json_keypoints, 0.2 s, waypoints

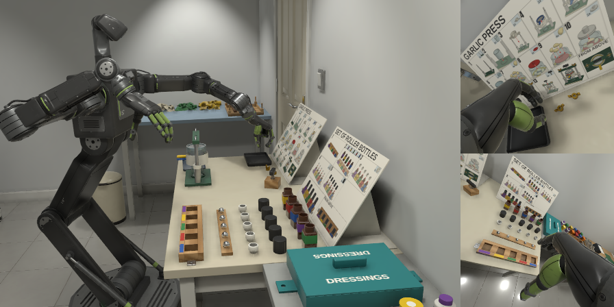R 365 -426 312, -1 0 -100, 100 0 -1, 96, tips 15 -12 123, 21 106 124, 4 106 125, -13 107 122, -28 104 102. L 622 243 115, -2 -2 -100, -90 -44 2, 23, tips 15 -28 124, 24 -66 125, 6 -66 126, -10 -40 67, -22 -39 60. Base. Camera 825 -1552 597, -19 94 -28, 98 19 -3
{"right": {"points": [365.6, -426.1, 432.2, 306.7, -425.7, 312.6, 422.7, -425.8, 311.8], "thumb": [15.0, -12.0, 123.1], "index": [21.1, 105.7, 124.2], "middle": [4.0, 106.3, 125.3], "ring": [-12.5, 106.7, 121.6], "little": [-28.1, 104.4, 102.2]}, "left": {"points": [624.7, 244.9, 235.1, 603.0, 233.6, 115.6, 641.9, 252.4, 114.6], "thumb": [15.1, -28.0, 124.3], "index": [23.7, -66.0, 125.5], "middle": [5.9, -66.4, 125.6], "ring": [-9.9, -40.2, 66.5], "little": [-21.6, -38.9, 59.9]}, "base": [0.0, 0.0, 0.000]}

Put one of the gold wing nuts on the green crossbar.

{"right": {"points": [365.8, -426.5, 432.2, 306.9, -426.0, 312.6, 422.9, -426.1, 311.8], "thumb": [14.9, -12.0, 123.1]}, "left": {"points": [632.9, 248.4, 212.0, 613.0, 236.2, 92.3, 649.6, 259.4, 91.7], "thumb": [15.2, -27.8, 124.4], "index": [23.7, -66.2, 125.5], "middle": [5.9, -66.6, 125.6], "ring": [-9.9, -40.2, 66.6], "little": [-21.4, -38.9, 60.0]}, "base": [-0.1, 0.2, 0.000]}
